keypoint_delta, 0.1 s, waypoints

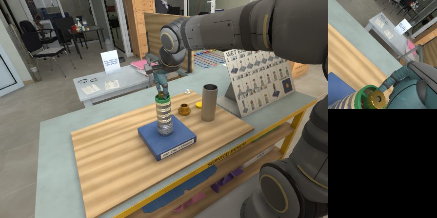R -25 273 504, 1 100 -2, -39 3 92, 21, tips 13 16 104, 13 62 105, 6 37 61. Base. Camera 1273, -4 56 83, 100 7 0

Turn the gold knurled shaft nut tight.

R501498500513501512479499499t500500500m500500501 B500500500
